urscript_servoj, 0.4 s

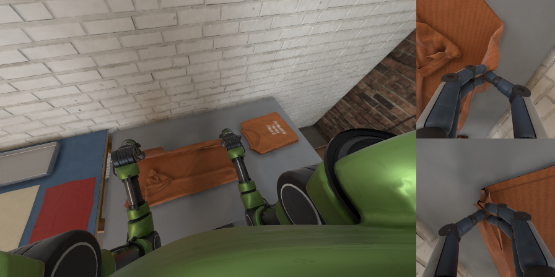R joints 1 -9 109 -11 -45 -163, 531 -239 57, 28 0 -96, -94 22 -27, 0, tips 0 -8 143, 12 8 145, -12 8 144. L joints 3 -6 124 -8 -64 -167, 521 260 153, 24 1 -97, 94 26 23, 0, tips 0 6 143, 12 -7 145, -12 -7 145. Torso joints 664. Base. Head -15 58. Camera 99 -18 855, 51 -14 -85, -26 -97 0
servoj([0.0103, -0.1617, 1.9084, -0.1844, -0.7849, -2.8452]) # right
rq_move(255) # right
set_thumb([0.000, -0.008, 0.143]) # right
set_index([0.012, 0.008, 0.145]) # right
set_middle([-0.012, 0.008, 0.144]) # right
servoj([0.0598, -0.1047, 2.1557, -0.1380, -1.1221, -2.9182]) # left
rq_move(255) # left
set_thumb([0.000, 0.006, 0.143]) # left
set_index([0.012, -0.007, 0.145]) # left
set_middle([-0.012, -0.007, 0.145]) # left
set_torso([0.664])
set_base([0.000, 0.000, 0.0000])
set_head([-0.2602, 1.0133])

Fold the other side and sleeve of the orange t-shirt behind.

servoj([0.0119, -0.1732, 1.9138, -0.1836, -0.7697, -2.8429]) # right
set_thumb([0.000, -0.001, 0.140]) # right
set_index([0.012, 0.002, 0.143]) # right
set_middle([-0.012, 0.003, 0.142]) # right
servoj([0.0624, -0.1454, 2.1816, -0.1411, -1.0889, -2.9035]) # left
set_thumb([0.000, -0.001, 0.140]) # left
set_index([0.012, 0.000, 0.142]) # left
set_middle([-0.012, -0.001, 0.143]) # left
